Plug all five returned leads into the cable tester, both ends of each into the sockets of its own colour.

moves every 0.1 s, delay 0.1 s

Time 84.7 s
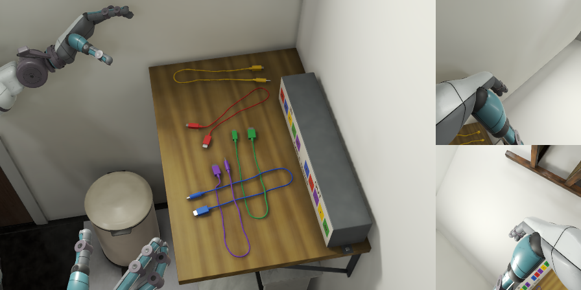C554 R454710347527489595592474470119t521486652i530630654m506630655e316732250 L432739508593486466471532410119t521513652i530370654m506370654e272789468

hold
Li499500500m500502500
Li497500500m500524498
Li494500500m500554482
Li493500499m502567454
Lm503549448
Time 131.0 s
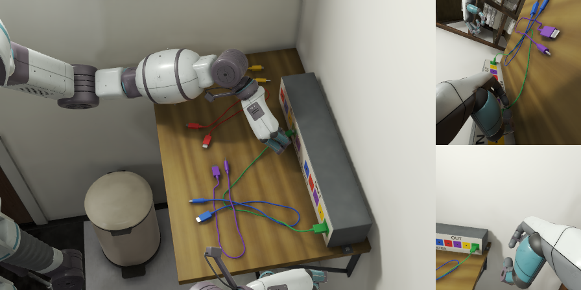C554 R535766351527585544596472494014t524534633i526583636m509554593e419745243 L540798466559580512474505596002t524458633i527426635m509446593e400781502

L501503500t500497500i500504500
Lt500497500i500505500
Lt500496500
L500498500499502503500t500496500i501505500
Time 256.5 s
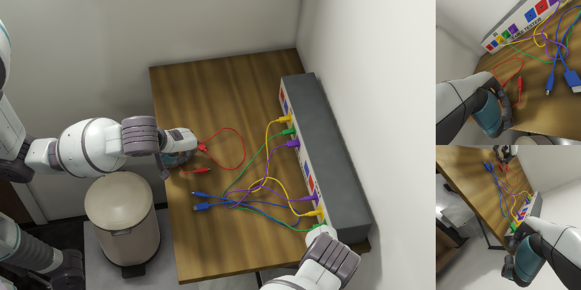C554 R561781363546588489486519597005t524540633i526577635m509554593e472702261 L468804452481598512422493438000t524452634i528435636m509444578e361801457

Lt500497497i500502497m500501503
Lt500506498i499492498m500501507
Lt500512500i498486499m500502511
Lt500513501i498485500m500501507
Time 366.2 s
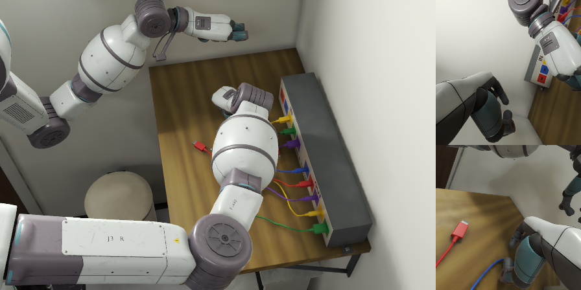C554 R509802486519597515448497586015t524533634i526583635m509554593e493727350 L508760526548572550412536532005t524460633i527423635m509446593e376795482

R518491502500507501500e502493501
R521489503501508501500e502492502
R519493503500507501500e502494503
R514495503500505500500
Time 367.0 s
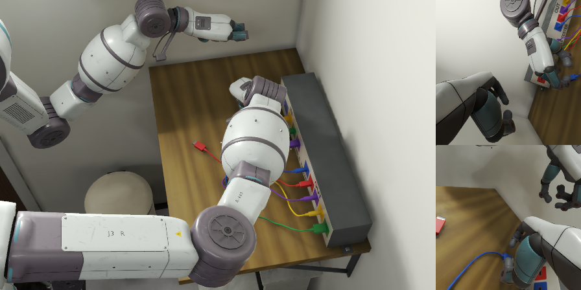C554 R520796487519597513462495592015t524533634i526583635m509554593e495722351 L508760526548572550412536532005t524460633i527423635m509446593e376795482

R502505502500496501500
R504510505499491502500
R504514506499490502500
R504513505499492501500
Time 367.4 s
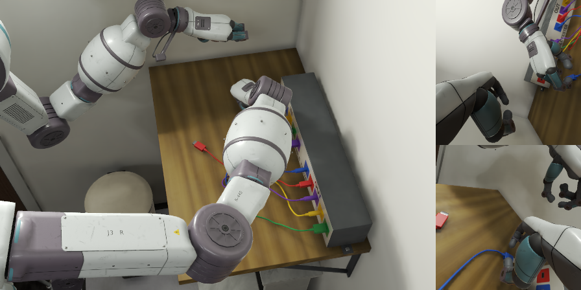C554 R521799488516598513455495589015t524533634i526583635m509554593e494725354 L508760526547572550412535532005t524460633i527423635m509446593e376795482

R502511503499495501500
R501510501
R500507500500500500500
R501505500
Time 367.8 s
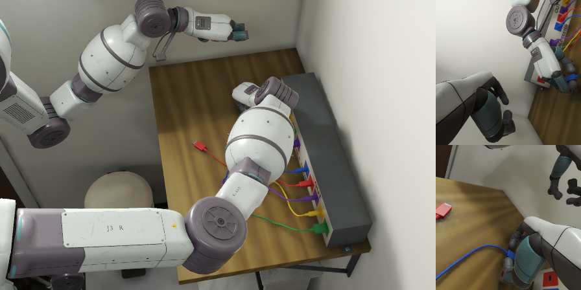C554 R522804489514598514449495586015t524533633i526583635m509554593e491729360 L508760526547572550412536532005t524460633i527423635m509446593e376795482

hold
hold
R500502500501500500500t500502500i500498500
R500502500501500501500t499505500i500495500
R500502500501500501500t500505500
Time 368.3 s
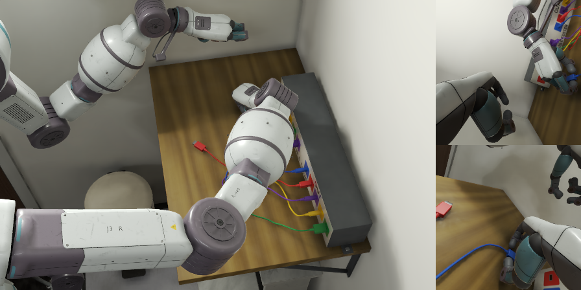C554 R522804489513598514450494586012t524535633i526581635m509554593e491729359 L508760526547572550412536532005t524460633i527423635m509446593e376795482

R500502500i501495500
Ri500495500
hold
Rt500501500i500495500
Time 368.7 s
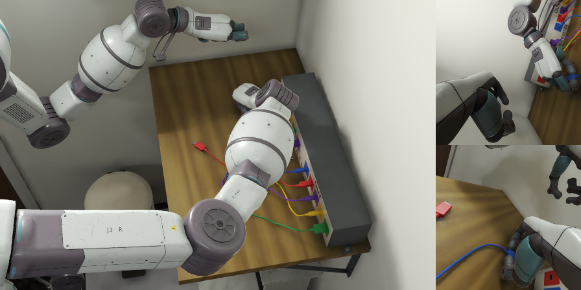C554 R522804489513598515450494586006t524538633i527575635m509554593e491730359 L508760526547572550412536532005t524460633i527423635m509446593e376795482

Rt500498500i500499500
Rt500502499i500497499m500500498
Rt501506497i501494497m500499496
Rt501509496i501492496
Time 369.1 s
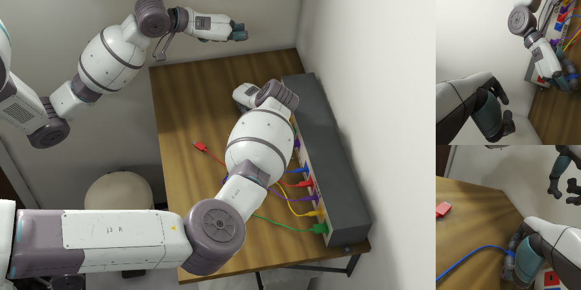C554 R522804489513598515450493586005t524539632i527573634m509554591e491730359 L508760526547572550412536532005t524460633i527423635m509446593e376795482

Rt501508497i501493497m500500496
Rt501509498i501491497m500500496
Rm500500496
R500500499m500500496
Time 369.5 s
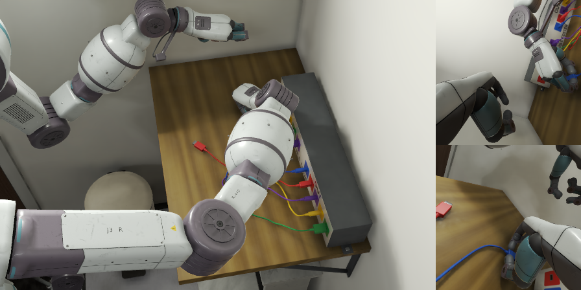C554 R522804489513598515450493586003t524540632i527573635m509554586e491730359 L508760526548572550412536532005t524460633i527423635m509446593e376795482

R500499499i502491496m500500496
R500496500
R500492500t501505498i501494497m500500496
R501487500500503500500t500503499i500496498e505489497
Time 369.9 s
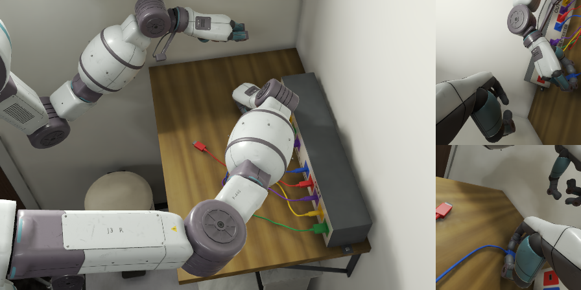C554 R522803489513598515450494586003t524540633i527573635m509554582e491730359 L509760526547572550412536532005t524460633i527423635m509446593e376795482

R504484500499506500500m500501497e507485495
R510480500499513501500m500502498e509481493
R514481500498520503500
R520482499499523502500
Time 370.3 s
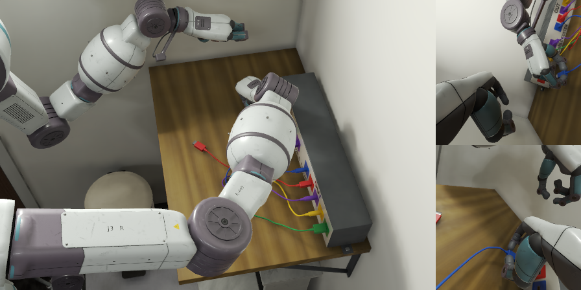C554 R525795489514599510466495594005t524539633i527573635m509556578e494722356 L508760526548572550412536532005t524460633i527423635m509446593e376795482

R522487497499522502500t501505498i501495497
R520495496499517502500t501506498i501494497
R518498497499512501500t501505498i501495497
R514501499t501504499i501496499
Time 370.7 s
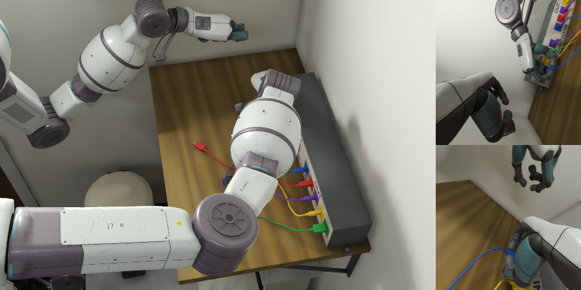C554 R533791487513599506489496599005t524539633i527573635m509556578e496717354 L508760526548572550412536532005t524460633i527423635m509446593e376795482

R510502500500502500500
R505502500
hold
R500499500
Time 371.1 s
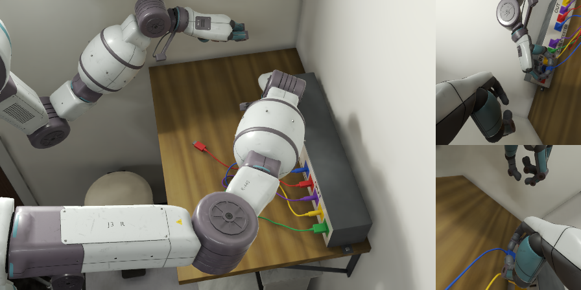C554 R537792487513599505493496600005t524539633i527573636m509556578e496717355 L509760526547572550412536532005t524460633i527423635m509446593e376795482

hold
R500500500t501505498i500495497m500500501
R502501500501501500500t501508497i501492496e501498499
R504502501502502500500t501509496i501492495
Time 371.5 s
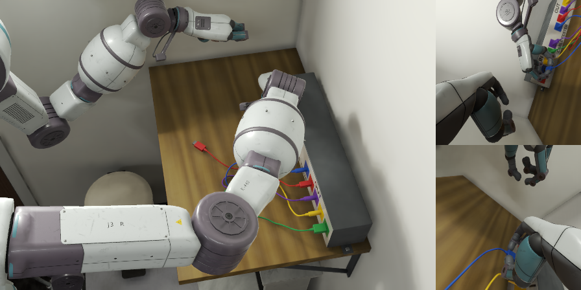C554 R537792487513599506493495600004t524539633i527573635m509556579e496717355 L508760526547572550412536532005t524460633i527423635m509446593e376795482

R506502501503502500500t502510496i502490495
R505502501
R504501500
R501500501501500499500
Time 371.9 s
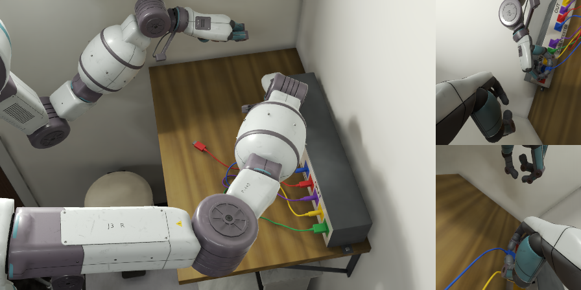C554 R539793487513599508495493600004t524540633i527573635m509556579e496718354 L508760526547572550412536532005t524460633i527423635m509446593e376795482

hold
R500500500500500500500
hold
hold
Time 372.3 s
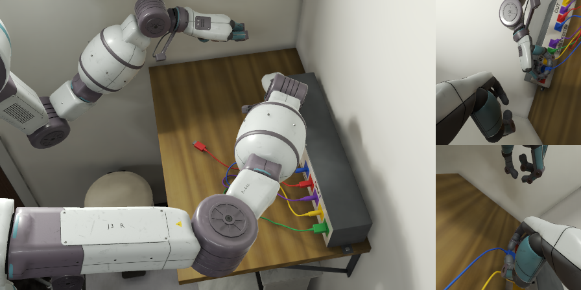C554 R539793487514599508495492600004t525540633i527573635m509556579e496718354 L508760526548572550412536532005t524460633i527423635m509446593e376795482

hold
R500501500501499500500
R501501501501497500500
R502501501
R503500501t501511496i502489495
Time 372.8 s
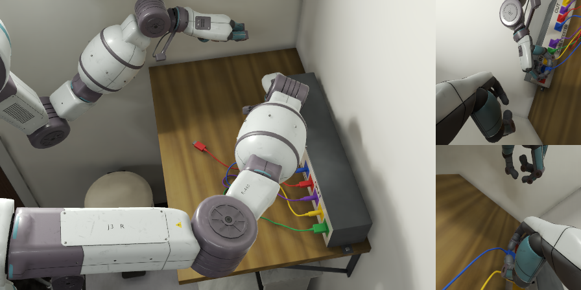C554 R539793487513599509493491599004t525540633i527573635m509556579e496719354 L508760526548572550412536532005t524460633i527423635m509446593e376795482

R504501500t501510496i502490495m500500499
R503501500501500500500t501512495i502489494
R503502500t501514494i502487493
R503502501500500499500t501516493i502485492
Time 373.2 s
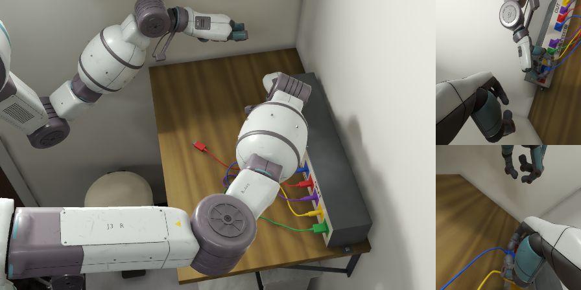C554 R540793488514599510492491599004t525540633i527573635m509556578e495719355 L508760526548572550412536532005t524460633i527423635m509446593e376795482

R503501501t501518492i503483490
R503501500t502520491i504481489
R503501500t502521490i503481488
R502501501500500500500
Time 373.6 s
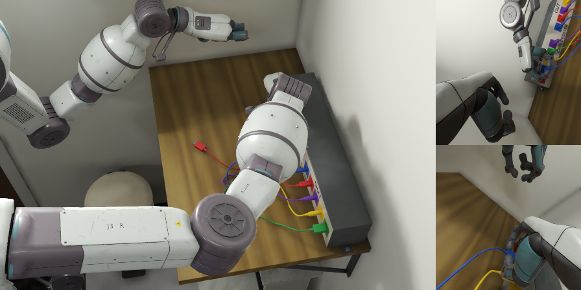C554 R541793488515598510493491599003t525540633i532571635m509556578e495719355 L508760526548572550412536532005t524460633i527423635m509446593e376795482

hold
hold
hold
R502501500499499498500
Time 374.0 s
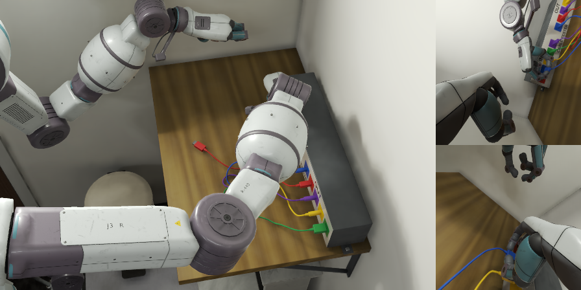C554 R541793488515598510492492599004t524540633i528572636m509556578e495719355 L508760526548572550412536532005t524460633i527423635m509446593e376795482

R502501500499499496500
R502500500499500496500
R502500501499502497500
R503500500499501498500
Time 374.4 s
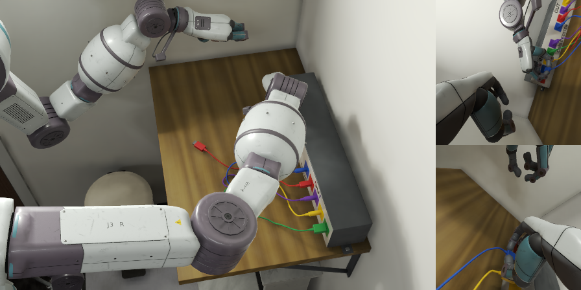C554 R541793488519598508492493599004t525540633i528572636m509556578e496718355 L508760526548572550412536532005t524460633i527423635m509446593e376795482

R503500500499498498500
R503500500500498499500
R503500500500500500500
R503500500500501500500
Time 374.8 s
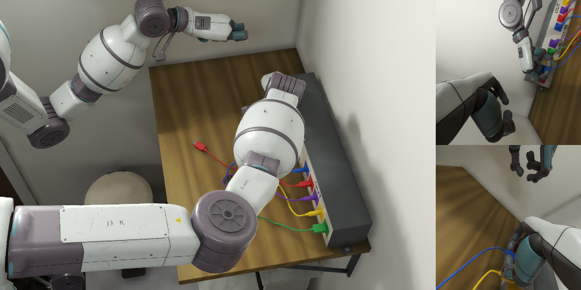C554 R541793488521597507490495599004t525540633i528572636m509556578e496717356 L508760526548572550412536532005t524460633i527423635m509446593e376795482

hold
hold
R503500500500499500500
R504499499
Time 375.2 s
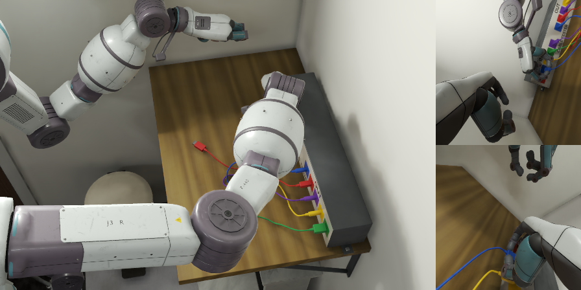C554 R541793488521597507490495599004t525540633i528572636m509556578e496717356 L508760526548572550412536532005t524460633i527423635m509446593e376795482

R504499500499499500500
hold
R504500500
hold
